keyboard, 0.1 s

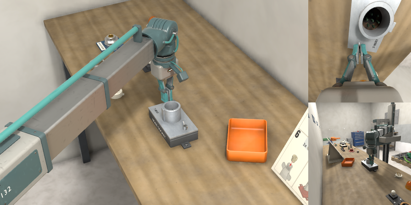R -27 900 1305, 0 100 0, -81 0 -59, 2. Base. Camera 971, -4 57 82, 100 7 0

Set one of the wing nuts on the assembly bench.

> r5 x2
